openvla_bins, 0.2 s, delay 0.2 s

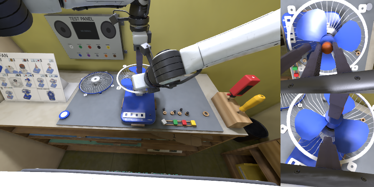R 8 -37 458, -20 7 98, 95 -24 21, 0. L -5 -123 461, 0 65 76, -9 -76 65, 28. Camera 490, 0 -65 -76

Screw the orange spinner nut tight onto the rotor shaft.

128 128 128 128 128 128 0 127 131 132 126 128 128 0
